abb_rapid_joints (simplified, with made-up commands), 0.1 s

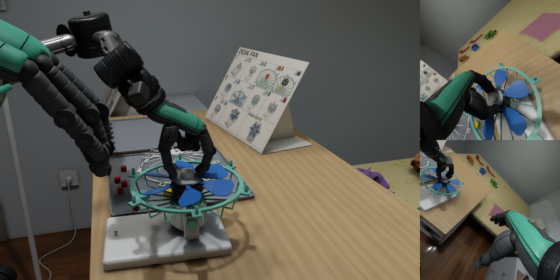R joints 107 79 -51 126 -80 89 -154, 420 -239 322, 0 0 -100, 91 42 0, 96, tips 15 -12 123, 21 106 124, 4 106 125, -13 107 122, -28 104 102. L joints 120 49 -101 122 62 -85 92, 519 138 145, 0 -1 -100, -96 -30 0, 35, tips 15 -22 124, 23 -72 126, 6 -72 125, -9 -41 66, -21 -39 59. Torso joints 160. Base. Camera 574 -510 442, -2 94 -34, 100 2 -1
T_ROB_R: MoveAbsJ [106.5,78.9,-51.4,125.8,-80.2,89.3,-154.4], v10, fine, tool0;
T_ROB_R: g_MoveTo 96.0;
T_ROB_R: Set_thumb [15.0,-12.1,123.1];
T_ROB_R: Set_index [21.1,105.7,124.2];
T_ROB_R: Set_middle [4.0,106.3,125.3];
T_ROB_R: Set_ring [-12.5,106.7,121.6];
T_ROB_R: Set_little [-28.1,104.4,102.2];
T_ROB_L: MoveAbsJ [119.7,49.3,-101.3,122.2,62.3,-85.2,91.9], v10, fine, tool0;
T_ROB_L: g_MoveTo 35.0;
T_ROB_L: Set_thumb [15.5,-21.9,124.2];
T_ROB_L: Set_index [23.5,-71.5,125.6];
T_ROB_L: Set_middle [6.4,-72.2,125.2];
T_ROB_L: Set_ring [-9.5,-40.5,65.8];
T_ROB_L: Set_little [-21.2,-39.3,59.2];
Set_torso [160.4];
Set_base [0.0,0.0,0.0];

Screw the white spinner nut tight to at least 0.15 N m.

T_ROB_R: MoveAbsJ [106.8,78.7,-51.2,125.6,-80.0,89.6,-154.3], v20, fine, tool0;
T_ROB_R: Set_thumb [14.9,-12.0,123.1];
T_ROB_R: Set_index [21.1,105.6,124.3];
T_ROB_R: Set_ring [-12.6,106.7,121.6];
T_ROB_L: MoveAbsJ [121.4,37.3,-103.0,113.4,69.9,-102.0,118.6], v500, fine, tool0;
T_ROB_L: g_MoveTo 26.3;
T_ROB_L: Set_thumb [15.5,-25.9,124.2];
T_ROB_L: Set_index [23.5,-65.5,125.6];
T_ROB_L: Set_middle [6.4,-67.2,125.2];
T_ROB_L: Set_little [-20.8,-38.6,58.5];
Set_torso [158.5];
Set_base [-0.1,-0.2,0.0];
